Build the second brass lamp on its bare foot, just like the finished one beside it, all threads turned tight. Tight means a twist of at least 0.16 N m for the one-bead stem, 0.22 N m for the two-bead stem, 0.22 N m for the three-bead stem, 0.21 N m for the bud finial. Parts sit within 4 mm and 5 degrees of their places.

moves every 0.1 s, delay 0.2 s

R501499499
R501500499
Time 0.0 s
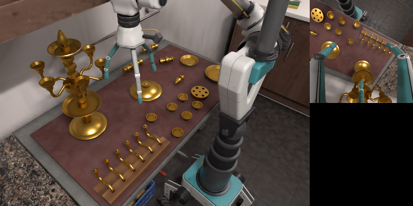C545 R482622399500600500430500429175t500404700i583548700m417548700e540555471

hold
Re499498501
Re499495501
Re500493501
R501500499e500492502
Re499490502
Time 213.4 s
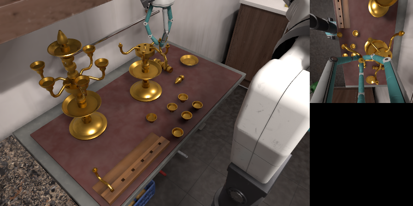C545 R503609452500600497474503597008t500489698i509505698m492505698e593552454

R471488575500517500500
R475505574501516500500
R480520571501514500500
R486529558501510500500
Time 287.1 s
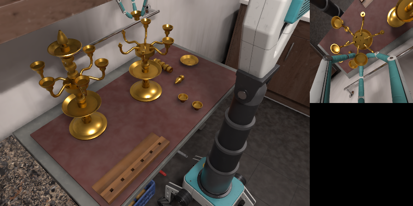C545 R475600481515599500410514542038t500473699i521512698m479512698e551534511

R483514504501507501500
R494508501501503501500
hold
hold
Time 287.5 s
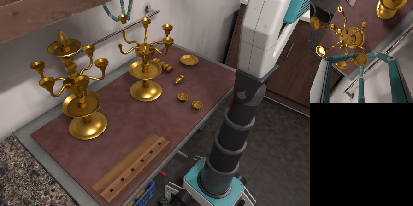C545 R466605484516599498416514552038t500473699i521512698m479512698e545538505

hold
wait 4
R500499497
hold
hold
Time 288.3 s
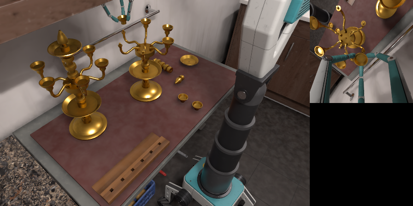C545 R466606484515599499416514552038t500473699i521512698m479512698e545539506

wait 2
R500500497
R500501496i480485492m520484492
R499503495500500501500
R499505494
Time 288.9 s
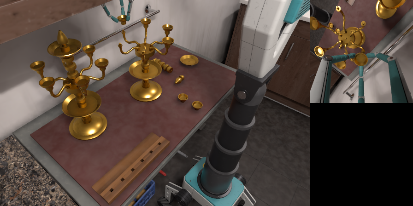C545 R466606484515599499416514552038t500473699i521512698m479512698e545539505

R499505494
R499505494
R499505494500500501500
R499505494
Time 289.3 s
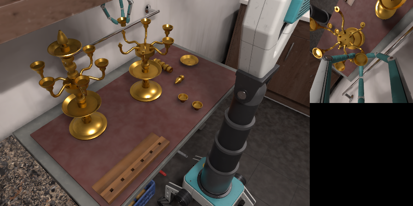C545 R466608482515599499416513552038t500473699i521512698m479511698e545539505

R500505494
R500505495500500501500
R500506496
R500506498
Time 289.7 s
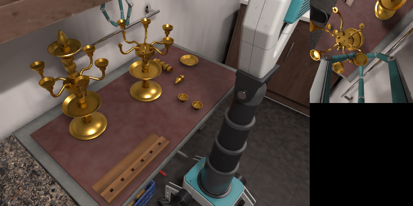C545 R465610481514599498416512552038t500473699i521512698m479511698e544541506

R501505499
R501505498
R501505498
R501505497
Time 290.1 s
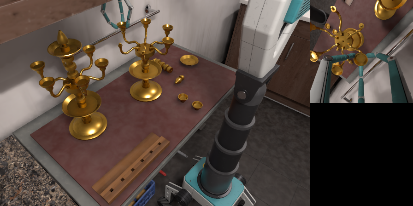C545 R465612481513599498416512552038t500473699i521512698m479511698e545542506

R500498498
R500496498
hold
hold
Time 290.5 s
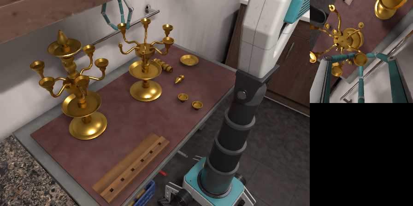C545 R465613481513599498416512552038t500473699i521512698m478511698e545542506

hold
R500499498
hold
R500501498
R500504498500501500500
R501505498
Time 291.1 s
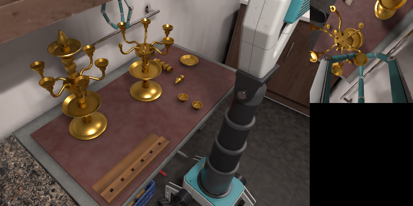C545 R465612481513599498415512552038t500473699i521512698m478511698e545542506

R501505498t500517496i481484492m521485491
R501503498
hold
hold
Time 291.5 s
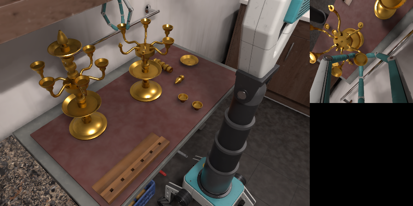C545 R465614481513599498416512553038t500473699i522511698m479511698e545543507

hold
R502500499500501500500
R507500506500510500500t500518495i480486492m519485492
R513500515500520500500
R521500522500531499500
R528500527500538499500e530497530
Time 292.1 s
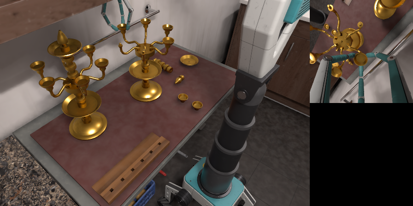C545 R466614482513599498419512557038t500473699i522511698m479511698e547543509

R534500526500542500500e538496535
R539500523500544500500e543493536
R542500517500544500500e546494535
R544501512499545499500e547493532
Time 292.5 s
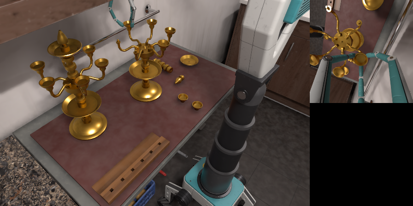C545 R472614489511599493443512582038t500473699i522511698m479511698e554542516

R544501506499544499500
R544501501499544499500
R544500495500544499500
R544500489500544499500
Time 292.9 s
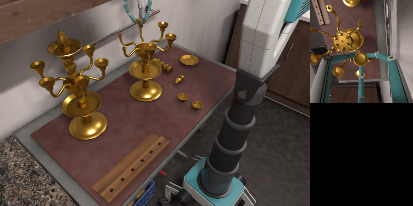C545 R487614495506599488495512599038t500473699i522511698m479511698e574539530

R542500484500544499500
R539501480500543500500e540490512
R530501481500535500500e531491508
R521501481499525499500e520478500
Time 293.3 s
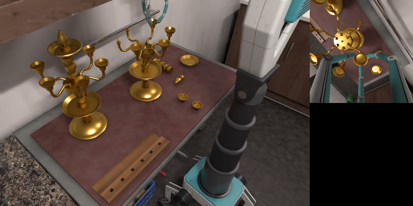C545 R501614492499599487543512590038t500473699i522511698m479511698e588536535

R513501484499517499500e510447485
R509501485499513499500m519484492e504418467
R509500487500513499500e500404452
R509500488500514500500e498412446
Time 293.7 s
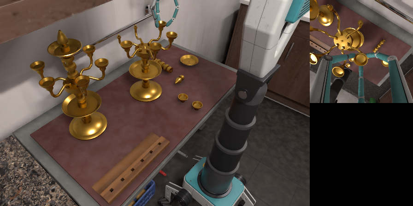C545 R508614488496599487567512573038t500473699i522512698m479511698e592521532

R510500487500516500500e494418436
R512500483500521500500e488418417
R512500482500523500500e485429412
R508499487501518500500e489453435
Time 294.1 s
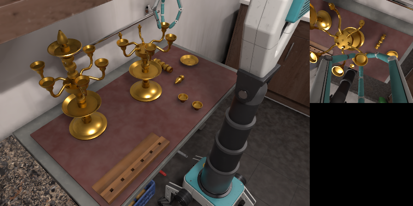C545 R511614484494599488576512564038t500473699i521512698m479511698e591499518

hold
R501500499
hold
hold
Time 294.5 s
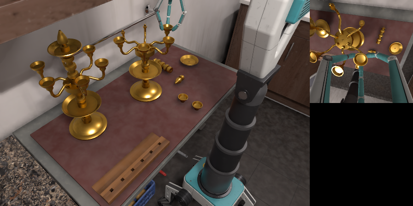C545 R514614480492599490588512547038t500473699i521512698m479511698e587481494

hold
hold
hold
Rt500511498i488491496m512491496
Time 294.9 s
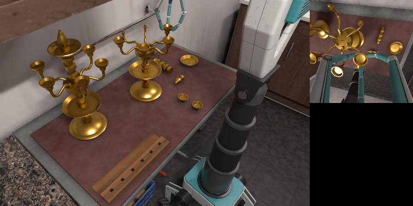C545 R514614480492599489588512547038t500472699i521511698m479511698e587481494

Rt500502500i498498500m502498500
Rt500499500i501500500m499500500
Rt500499500i501501500m499501500
Rt500498500i501501500m498501500
Rt500498500i502501500m498501500
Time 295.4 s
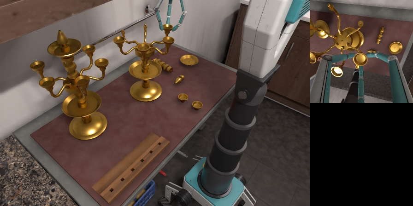C545 R514614480492599489588512547042t500470699i523512698m477512698e587481494

Rt500494500i506504500m494504500
Rt500496500i506504501m494504501
Rm495504501
Ri502502501
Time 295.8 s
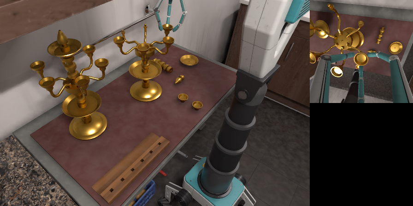C545 R514614480492599489588512547051t500466699i527515698m473514699e587481494

R500496498500498500500
R501488499500493500500t500499500
R501482499500482500500
R501482499500465501500
R501486499500450500500e510526539
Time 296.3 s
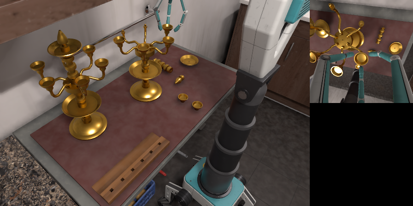C545 R514613480492599489587512549057t500465699i530517699m470517699e588481495

R500491499500440500500e503531540
R500494498500436500500e497532535
R499495496500434500500e493532531
R500496495500434500500e490530525
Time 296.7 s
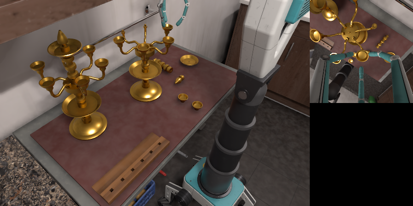C545 R515608480499599487547512587057t500464699i530517699m470517699e591490508

R500496495500434500500e488527520
R501497495500434500500e488524516
R501498495500433500500e488522514
R502498494500433500500e489520511
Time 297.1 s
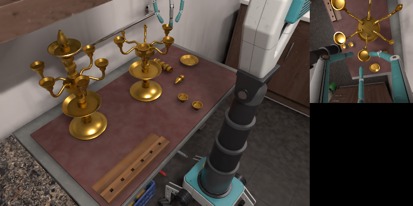C545 R515607480508599490475512596057t500464699i530517699m470517699e587498515

R503499494500433500500e490518510
R503499493500434500500e492517509
R503499493500434500500e494516509
R504499493500434500500e497515509
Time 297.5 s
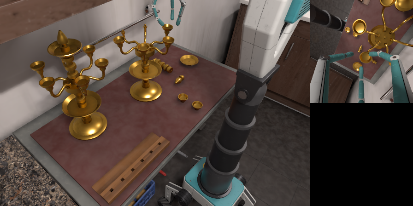C545 R516607479513599497421512560057t500464699i530517699m470517699e584503518

R504499494500434500500e499514509
R505500494500434500500e502514510
R505500494500434500500e505515511
R505501494501434500500e507516513
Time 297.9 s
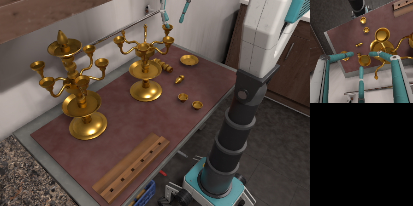C545 R517607478511599507401512490057t500464699i530517699m470517699e583508520

R505500495501434500500e510516514
R506500495500433500500e513517515
R506500495500433499500e516517516
R506501495500433500500e519519517
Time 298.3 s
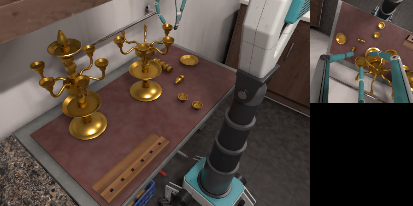C545 R518607477502599513442512419057t500464699i530517699m470517699e585513525

R506501496501434500500e520520517
R506501496500434500500e522521517
R505500496500434500500e523521517
R505500496500434500500e523522516
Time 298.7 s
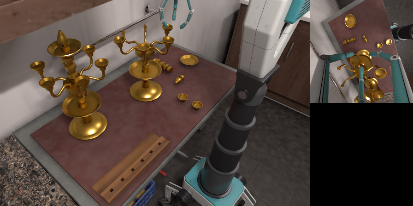C545 R520608476494599512504512401057t500464699i530517699m470517699e589518529

R505500497501433500500e522522515
R505500497501433500500e521522514
R504499497500433500500e519521512
R504500496500434500500e515520510
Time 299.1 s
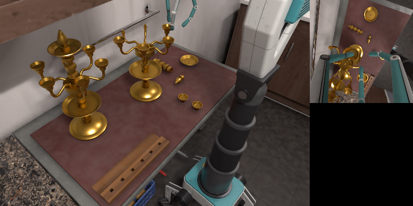C545 R521608475488599504570512430057t500464699i530517699m470517699e596524534

R503499497500435500500e512517508
R504499496500440500500
R504498496500449500500
R504498495500462500500
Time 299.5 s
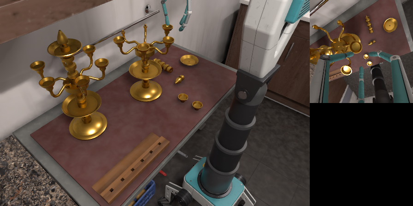C545 R522608474488599495599512497057t500464699i530517699m470517699e600530537

R502498497500477500500
R501501497
R499505497
R499508497
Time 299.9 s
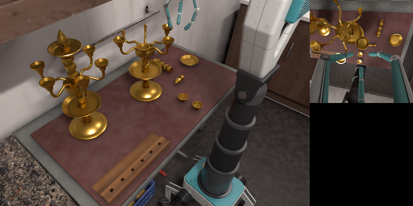C545 R524608473492599489589512544057t500464699i530517699m470517699e600534538

hold
hold
hold
R500500498
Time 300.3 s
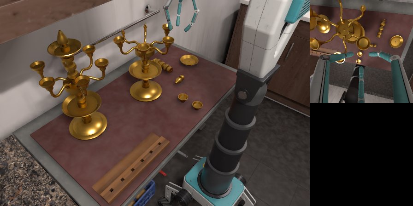C545 R524610473492599489588512546057t500464699i530517699m470517699e600535538

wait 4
R500499499
hold
hold
B497500500
B486498500
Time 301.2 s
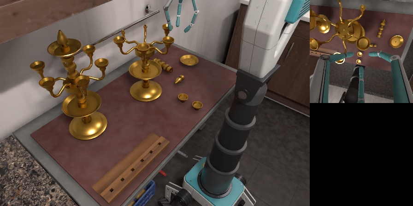C545 R524610473492599489588512546057t500464699i530517699m470517699e600536538

R500499497 B471495500
B460493500
B458493500
B466495500
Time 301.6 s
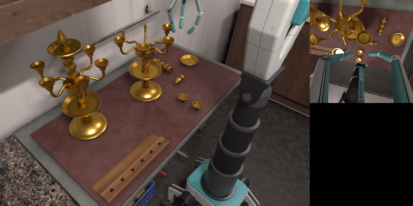C545 R529611469493599489588512546057t500464699i530517699m470517699e604536535

B482497500
R495501501500500500500
R494501500
hold
